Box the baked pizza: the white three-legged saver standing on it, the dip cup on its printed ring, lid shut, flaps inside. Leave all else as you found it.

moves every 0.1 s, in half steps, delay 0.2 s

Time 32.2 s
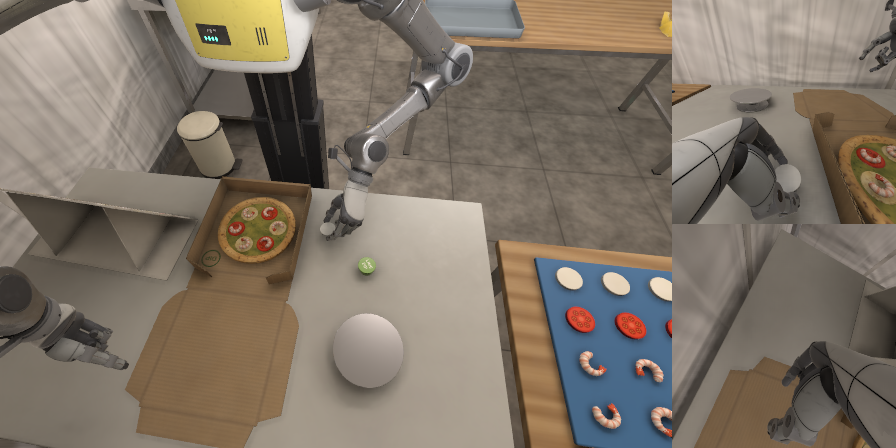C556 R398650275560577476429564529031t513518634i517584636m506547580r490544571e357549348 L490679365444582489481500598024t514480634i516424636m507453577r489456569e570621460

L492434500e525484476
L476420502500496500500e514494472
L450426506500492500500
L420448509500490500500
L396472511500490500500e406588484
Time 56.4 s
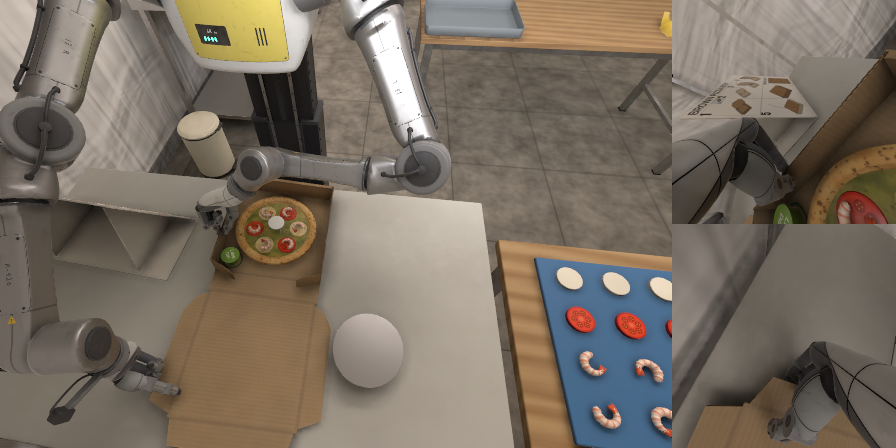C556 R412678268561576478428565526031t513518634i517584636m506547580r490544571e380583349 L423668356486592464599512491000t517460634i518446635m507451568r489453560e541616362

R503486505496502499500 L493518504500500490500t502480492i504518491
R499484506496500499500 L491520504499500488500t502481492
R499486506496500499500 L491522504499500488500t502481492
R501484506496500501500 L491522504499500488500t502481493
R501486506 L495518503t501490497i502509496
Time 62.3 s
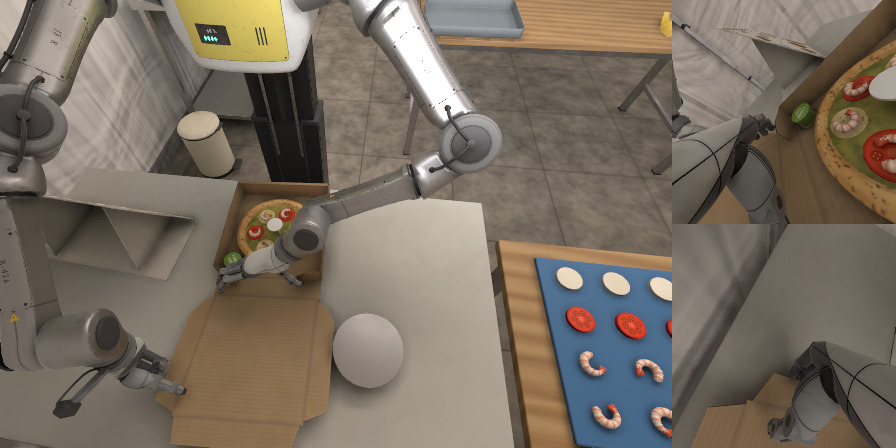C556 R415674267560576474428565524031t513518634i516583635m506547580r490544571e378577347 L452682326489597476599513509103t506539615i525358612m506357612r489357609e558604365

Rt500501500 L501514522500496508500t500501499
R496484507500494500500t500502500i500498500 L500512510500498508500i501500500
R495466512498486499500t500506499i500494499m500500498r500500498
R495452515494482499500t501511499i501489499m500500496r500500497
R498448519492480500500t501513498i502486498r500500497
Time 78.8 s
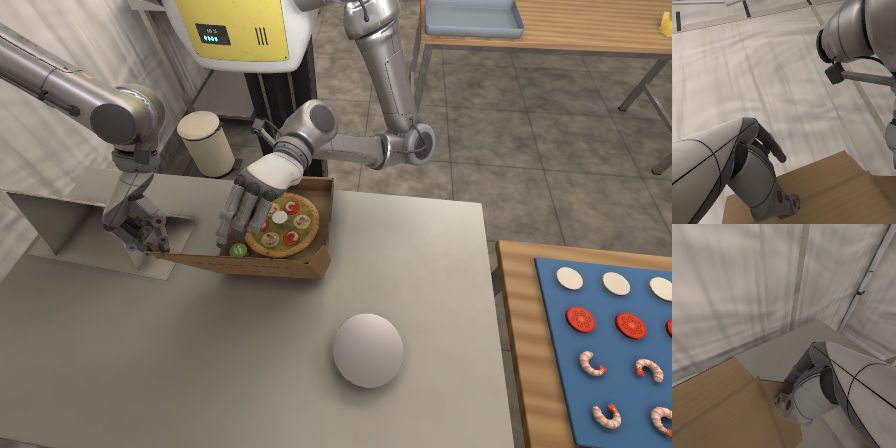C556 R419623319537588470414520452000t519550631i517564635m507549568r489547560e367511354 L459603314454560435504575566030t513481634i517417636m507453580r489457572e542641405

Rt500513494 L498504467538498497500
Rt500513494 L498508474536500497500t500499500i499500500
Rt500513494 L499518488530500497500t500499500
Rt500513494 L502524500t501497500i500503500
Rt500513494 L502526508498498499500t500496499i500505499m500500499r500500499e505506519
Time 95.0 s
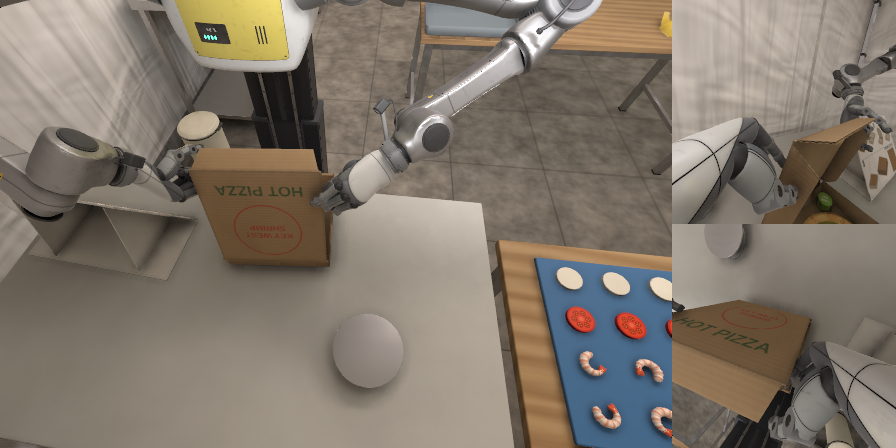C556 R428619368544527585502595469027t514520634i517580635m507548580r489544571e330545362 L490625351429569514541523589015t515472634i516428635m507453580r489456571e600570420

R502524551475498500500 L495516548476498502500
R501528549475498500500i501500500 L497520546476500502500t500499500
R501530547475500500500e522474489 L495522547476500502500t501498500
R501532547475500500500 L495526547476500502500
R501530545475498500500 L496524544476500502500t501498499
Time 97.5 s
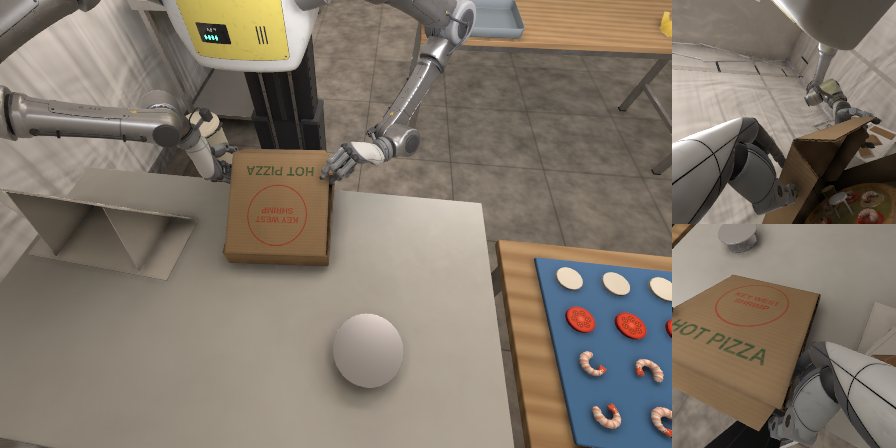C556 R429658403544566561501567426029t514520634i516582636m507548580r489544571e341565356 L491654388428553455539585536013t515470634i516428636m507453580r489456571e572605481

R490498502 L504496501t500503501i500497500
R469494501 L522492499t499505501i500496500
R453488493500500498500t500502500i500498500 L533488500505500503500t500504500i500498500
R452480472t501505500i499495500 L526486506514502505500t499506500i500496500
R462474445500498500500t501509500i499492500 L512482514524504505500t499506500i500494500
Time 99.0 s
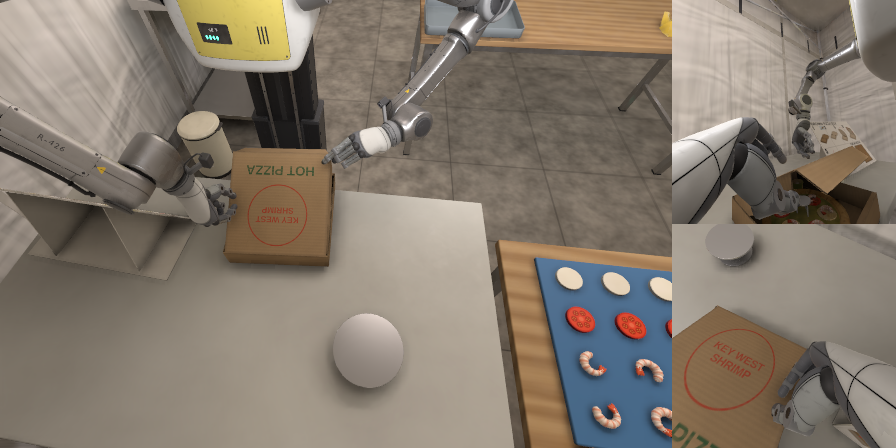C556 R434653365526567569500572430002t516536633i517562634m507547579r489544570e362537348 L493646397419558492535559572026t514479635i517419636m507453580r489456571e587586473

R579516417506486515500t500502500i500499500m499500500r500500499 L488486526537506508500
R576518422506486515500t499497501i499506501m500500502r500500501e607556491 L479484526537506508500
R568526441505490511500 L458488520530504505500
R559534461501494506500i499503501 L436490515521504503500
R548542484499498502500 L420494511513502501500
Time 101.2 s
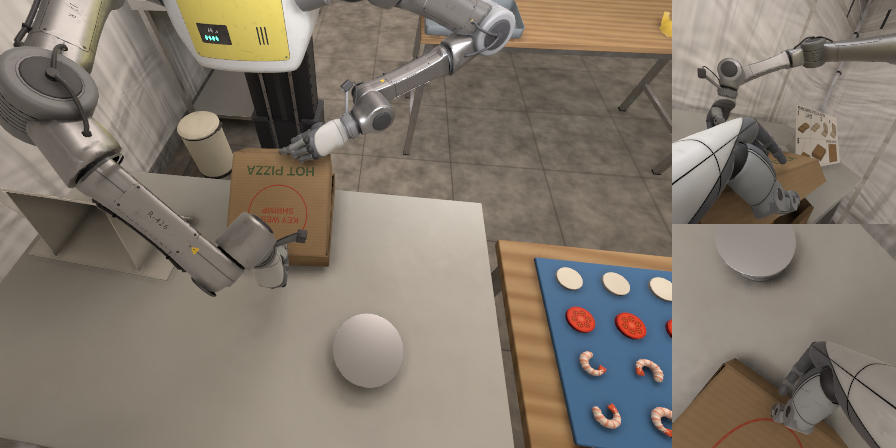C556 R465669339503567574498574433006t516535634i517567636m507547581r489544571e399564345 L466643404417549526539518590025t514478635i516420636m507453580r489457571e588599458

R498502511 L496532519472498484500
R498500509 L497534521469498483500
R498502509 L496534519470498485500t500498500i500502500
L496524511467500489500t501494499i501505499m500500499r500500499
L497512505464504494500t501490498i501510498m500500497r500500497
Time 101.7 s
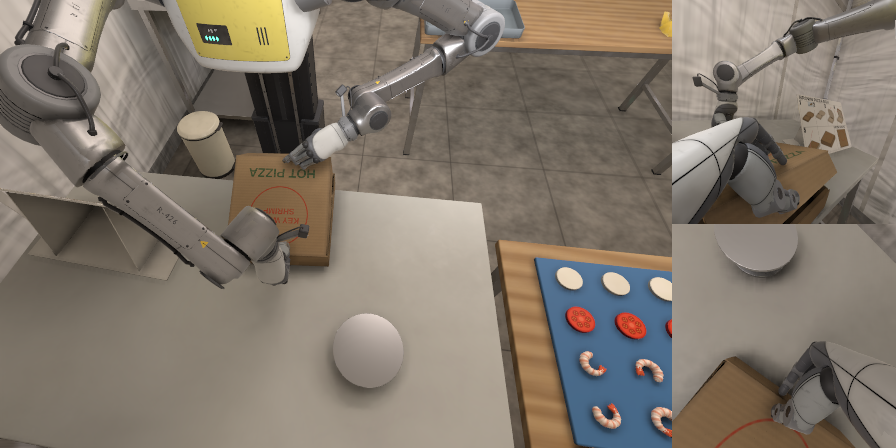C556 R465672341503570572497572431006t516535634i516567636m507547581r489544571e400563345 L467651405425564516541527587023t514477635i516422636m507453580r489456572e582602467

Rt500499500 L498504500462506497500t501487497i501512497m500500496
L498504499463506499500t500493499i500506499r500500497
L498506499463506499500m500500497r500500497
L498504499463508499500t500498499m500500497r500500497e475514523
L497504497461508501500t500496499i500503500r500499498
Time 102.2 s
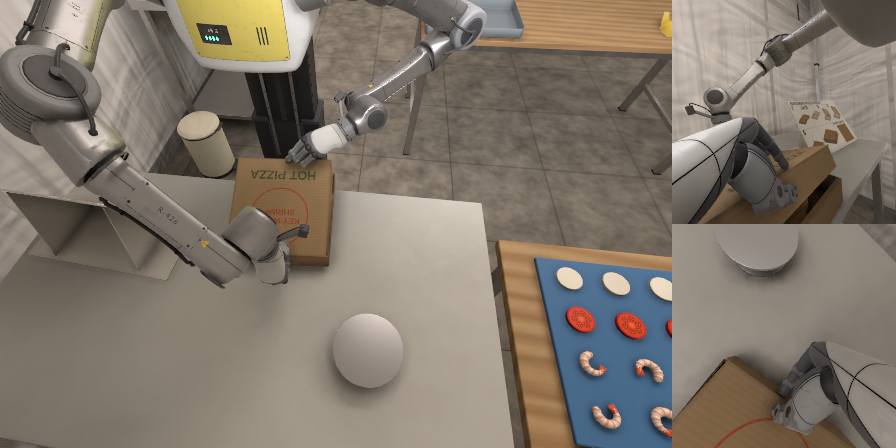C556 R465672341503569572497572431006t516534634i517567636m507547581r489544571e400564345 L467655405429570496545550574011t515469633i517430634m507453576r489456569e576604477

Ri500500499 L497506497463510501500t500495499e482516504
L498512499467510502500t500494499i500504499m500499499r500499499
L500518498473508500500t500493499i500505499m500499499r500499498
L499528502480506503500t500493499i501506499m500499498r500499497
Rt500505499i500495499m500500498r500500499 L499534504484504502500t500495499i501505499m500500497
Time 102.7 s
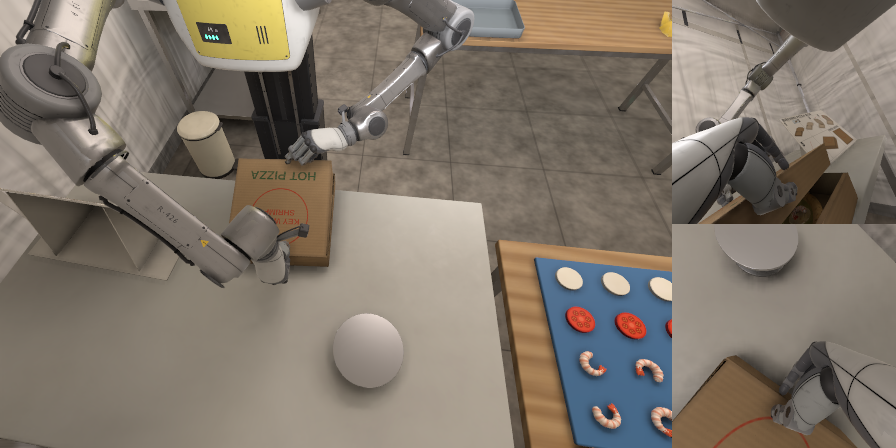C556 R465672341503570572497572430007t516534634i516568635m507547581r489544571e400564345 L466656405428566480550570551009t516468633i517432634m507453573r489455566e570607481

Rt500507499i501493499m500500497r500500497 L499538506484504504500t499497499i500503499m500500497r500499497
Rt500506499m500500496 L497534505486504503500t499500500i500500499
Rt500503499m500500496r500500497 L499522502t499501500i500499500m500500501r500501500
Rt500502499r500500497 Lt499502501i500498501m500500503r500501502
Rt500501499m500500497r500500497 Lt499500500i500501500r500501503
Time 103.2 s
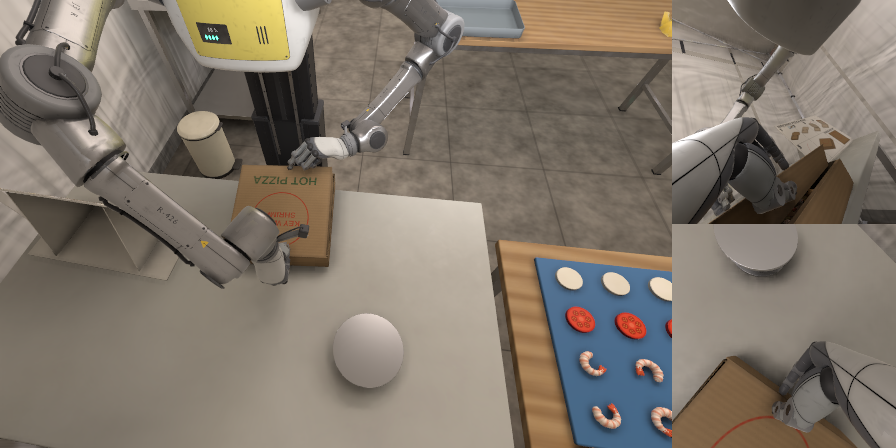C556 R465672341503570572497572430002t517539633i517567635m507547578r489544569e400564345 L467664406425561473550578537008t516467633i517432634m507452569r489454561e565612482

Rt499499500i500497499m500500497r500501497 L498500499t500498500
R497500505t499497501i500498499 L495500497498502500500t499500500i500501500
R481500498502502500500t499497501i500499500m499500500r500501500 L484500492i500499500
R461498491500504500500r500500502 L469498483500504500500m500500501r500500501
R448498488500506500500t499500500i500497500 L460498479500506500500m500500502
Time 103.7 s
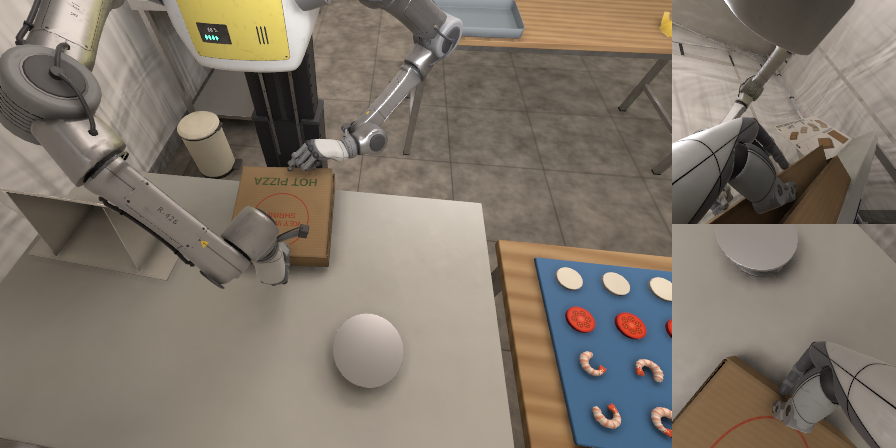C556 R465672341503570572497572430002t517539633i517567635m507547573r489544565e400564345 L467666406425560473550579536009t516467633i517431634m507452572r489455564e565613482

R445500486500506500500t500497501i500499500m500501504r500499506 L459498477500506500500
R448502488502504500500 L462498478500506500500t499503501i499498501m500500504r500501506
R466500496502502500500m500501504 L474498486
Lt499504501i499499501r500501505
Rm500500502 Lm500500502
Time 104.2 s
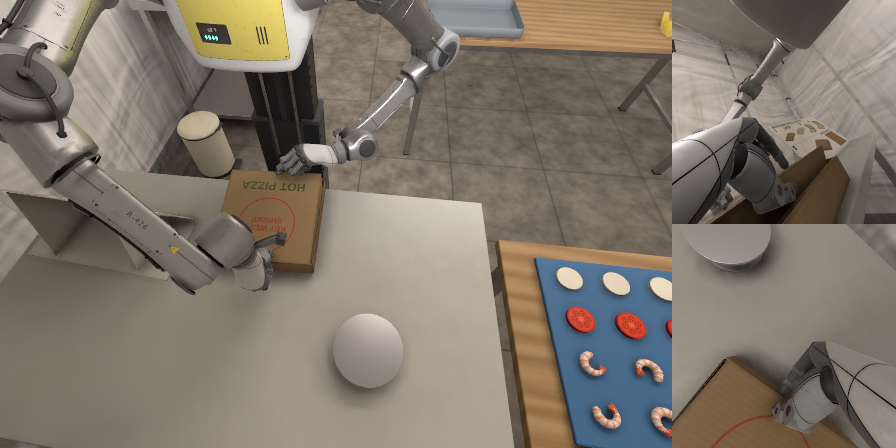C556 R455672337506570571494572430007t516535634i517568636m507548577r489544570e391562344 L458666402424560476552579534011t516468634i517429635m507453574r489455566e564619475

R499498502500500500500 L499498502m500500502
Ri500497500m500499501 Lm500500502
Rm500499501 Lm499500502
Ri500497499
Ri500497499 Lm500500502
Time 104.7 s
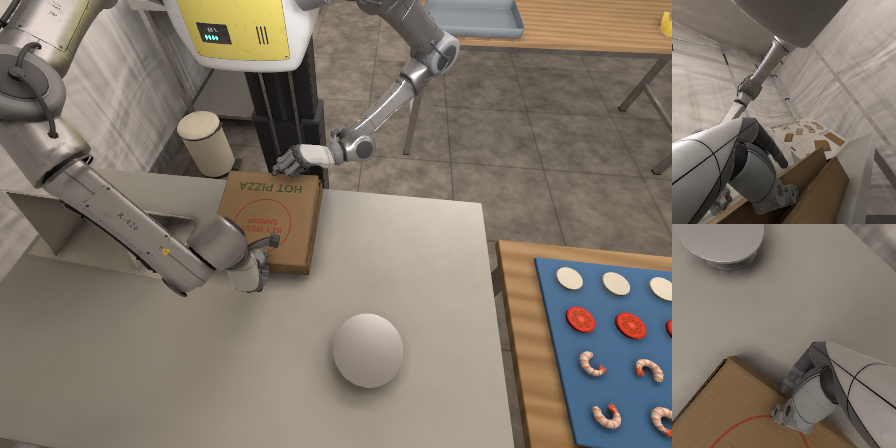C556 R453672336506570572494572431008t516534635i516568636m507548579r489544571e389562344 L457666402424560476552579534014t515471634i516428636m507453578r489456571e563620474

Lm500500501
R493500504i500497499 L494500493
R482502502500502500500 L487500487t500500501
R468504497500504500500 L477498481498502499500t500499500
R459502493500506500500i500496499 L471498480498504499500
R466502496 L473498484500504500500
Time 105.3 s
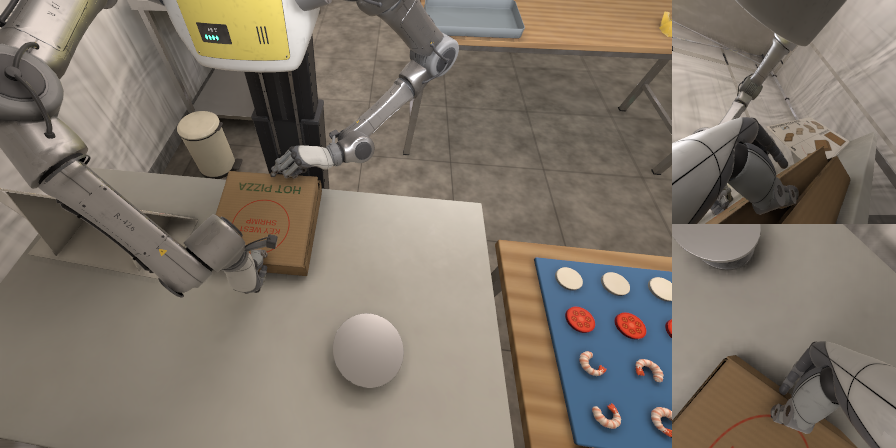C556 R451672336507570571493572430007t516534635i516568635m507547580r489544571e388562344 L456666400424560476552579534015t515472635i516428636m507453580r489456571e563621473

R482500500
Lt500498500
hold
hold
R498500509i500497500 L498496499510498498500
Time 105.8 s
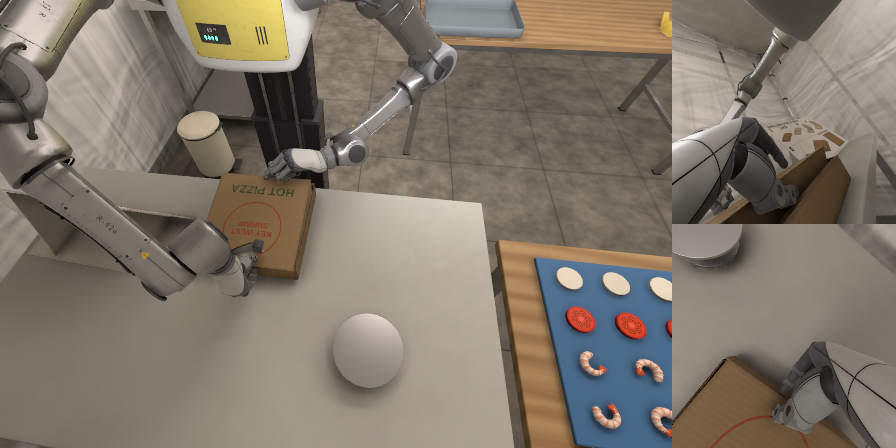C556 R446672334508570571492571430007t516534635i517567635m507547580r489544571e383562344 L452666398424561478553578533014t515471635i516428636m507453580r489456571e562624469

R498500509498500500500 L498494499524496496500t500498499
R498500509496500501500 L500492498534494494500t500499499i500499500
R500500510496500501500 L500490498535492494500t500498499i500501500
R500500510496500501500 L500490500535492494500t500500499i500499500
R500500510494500499500 L498492500536492495500
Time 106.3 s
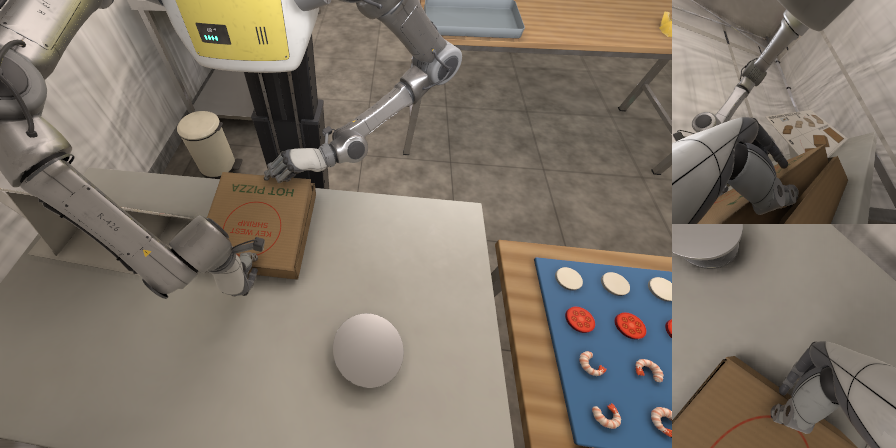C556 R446672334508572569492570429007t516534635i516567636m507547580r489544571e384561344 L452665399426566487554570547015t515471634i516427636m507453580r489456571e565623467

R500500508494500499500 L498492500538494495500
R499500506494500501500i500497499 L498492500537494493500t500499500
R499500506 L500500500537494493500i500499499
R499500504498500500500 L500510502536496495500i500499500
L499518504536498497500t500501501
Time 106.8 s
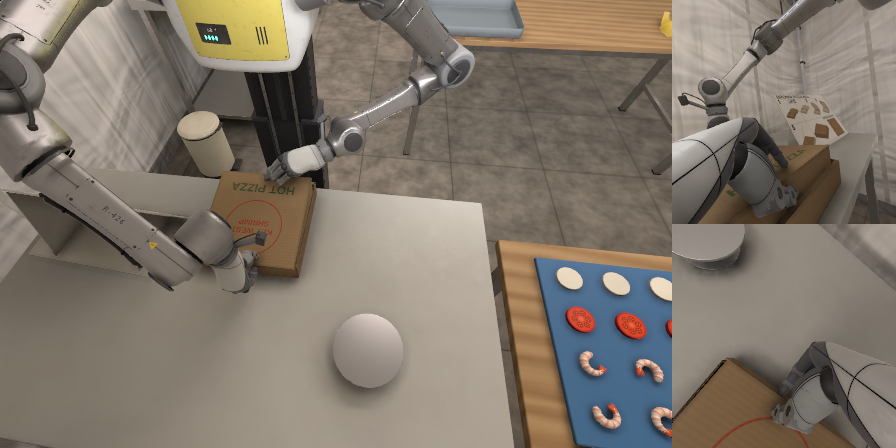C556 R446672335508575566491566426006t516534635i517565635m507547580r489544571e385558343 L452664399430571505553547570015t515472634i516427636m507453580r489456571e571621459

Ri500499500 L499524502538498497500
L498526500538500497500t500501500
Ri500501500 L498526500536500497500
L500518502526500498500
L500508502512500497500i499500499
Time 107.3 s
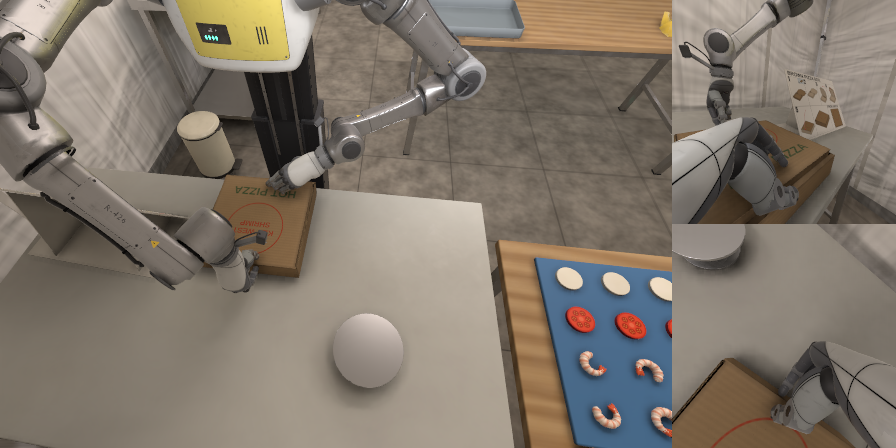C556 R447673335508575566491566425006t516534635i517565635m507547580r489544571e386558343 L452669400431567527553520583017t515473634i517425636m507453580r489456571e575620446

R498486499t499497499i499505500 L499488506t499505500i499497499
R495472489t499494499i499508500 L503466512t499509500i499493499
R486458483t498491500i499511501 L521452509t498512500i500490500
R472452486t498489500i500512500 L546452503t498511500i500489500
R457448492 L571458495
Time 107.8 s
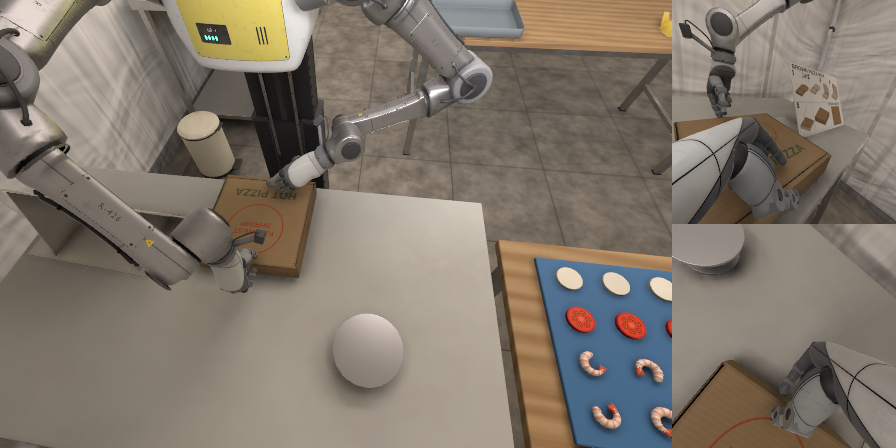C556 R446669333508575565491566425013t515530634i516571635m507547580r489544571e385556343 L453667401432566533553512584025t514478634i516420635m507453580r489456571e577619440

R440446500i500505500e450448506 L588464491
R431444504e440446508 L598466489t500501500
R430444507e435448513 L598464489
R429444505 L598464489
R430450507 L596470489
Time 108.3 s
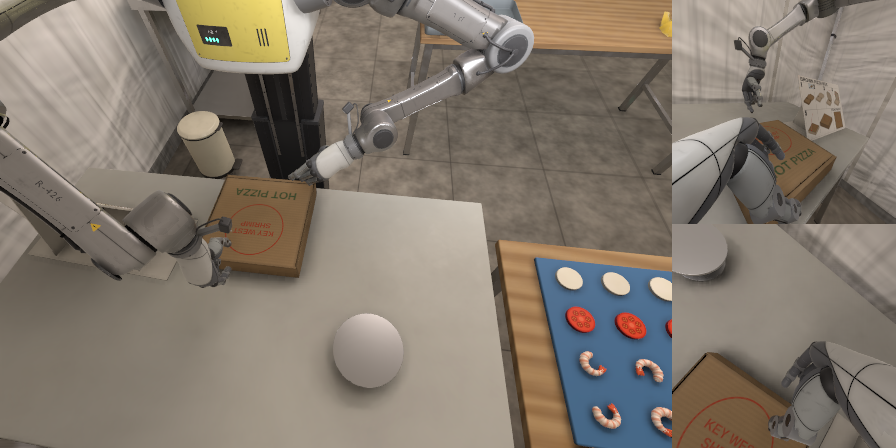C556 R433656332508576565491566425027t514521634i516581636m507547580r489544571e374544344 L474656399432566533553512584039t512487634i516411635m507453580r489456571e591598440

R441452504 L586470490
R456464504 L568478492
R474478504 L540486497
R488490503
hold
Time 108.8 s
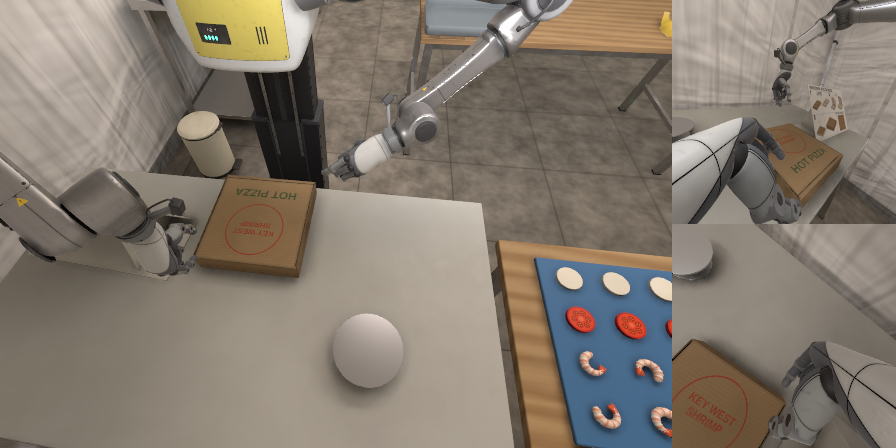C556 R419645333508576565491566425028t514520634i516581636m507547580r489544571e359533349 L496650396432566533553512584039t512487634i516411635m507453580r489456571e600571439

hold
hold
L499498502
hold
L501498504
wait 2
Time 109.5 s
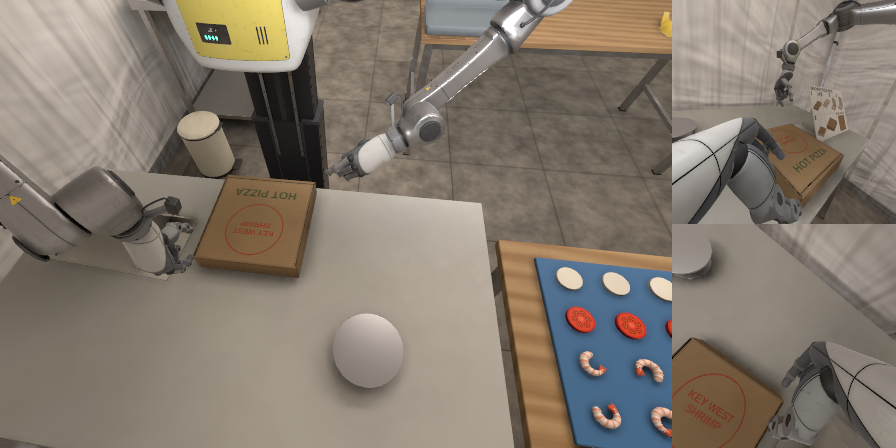C556 R418644333508575566491566425028t514520634i516581636m507547580r489544571e358532350 L497649396432566533553513584039t512487634i516411635m507453580r489456571e600569439

hold
hold
hold
hold
hold
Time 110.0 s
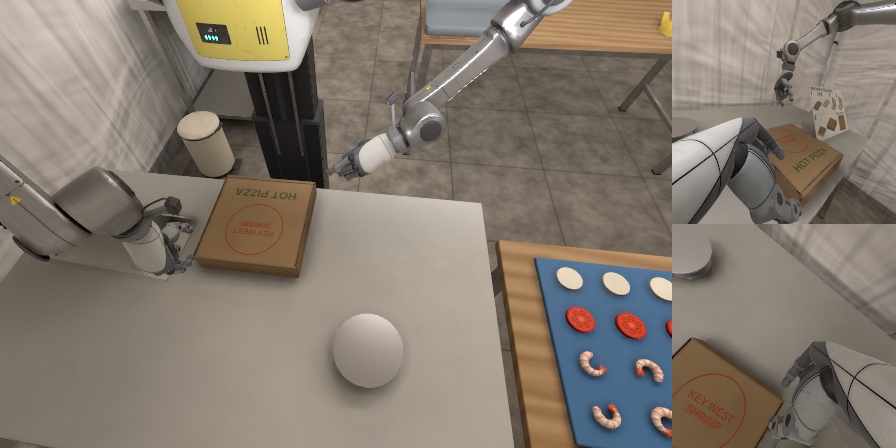C556 R418644333508575566491566425028t514520634i516581636m507547580r489544571e358532350 L497649396432566533553513584039t512487634i516411635m507453580r489456571e600568439

hold
hold
hold
hold
hold
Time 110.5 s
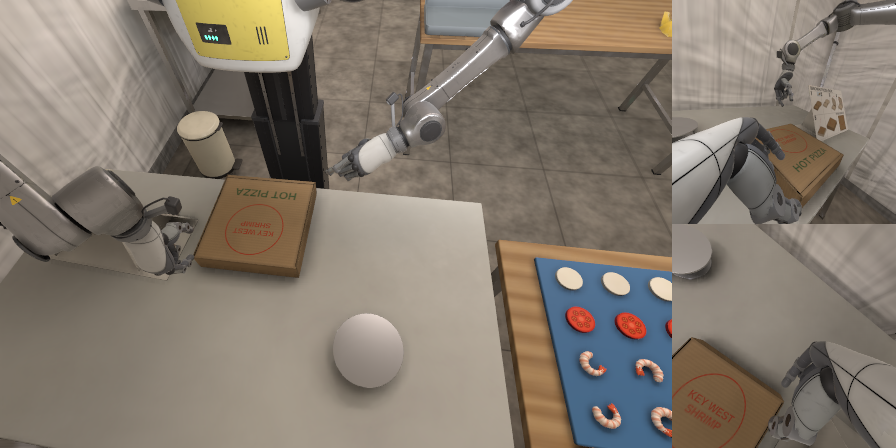C556 R418644333508575566491566425028t514520634i516581636m507547580r489544571e358532350 L497649396432566533553513584039t512487634i516411635m507453580r489456571e600568439

done
